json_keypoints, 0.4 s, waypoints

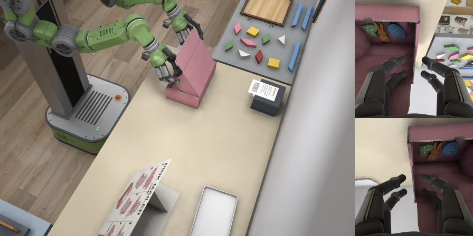R 632 -98 162, 64 0 -77, 1 100 1, 31, tips 19 -24 146, 18 24 147, -18 24 147, -18 -24 147. L 634 108 164, 64 0 -77, 0 100 -1, 31, tips 18 24 146, 18 -24 147, -18 -24 147, -18 24 147. Base. Camera 939 -876 1179, -19 50 -85, 92 39 2
{"right": {"points": [555.5, -97.4, 254.5, 631.9, -123.6, 162.1, 632.5, -72.1, 162.4], "thumb": [18.5, -23.8, 146.3], "index": [18.4, 23.7, 146.8], "middle": [-18.4, 23.7, 146.5], "ring": [-18.4, -24.2, 147.0]}, "left": {"points": [557.2, 108.4, 256.1, 634.0, 133.8, 163.8, 634.2, 82.5, 164.0], "thumb": [18.2, 23.8, 146.4], "index": [18.4, -23.5, 146.6], "middle": [-18.4, -23.6, 146.9], "ring": [-18.4, 24.0, 147.1]}, "base": [0.0, 0.0, 0.000]}

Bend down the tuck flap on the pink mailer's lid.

{"right": {"points": [540.6, -98.1, 271.0, 617.3, -123.8, 178.7, 616.8, -72.1, 178.3], "thumb": [18.5, -23.9, 146.2], "index": [18.4, 23.9, 146.7], "middle": [-18.4, 23.8, 146.4], "ring": [-18.4, -24.4, 147.0]}, "left": {"points": [541.9, 109.4, 272.3, 619.2, 134.7, 180.3, 618.3, 83.1, 179.9], "thumb": [18.2, 23.8, 146.7], "index": [18.4, -23.8, 146.6], "middle": [-18.4, -23.7, 146.9], "ring": [-18.4, 24.3, 147.1]}}
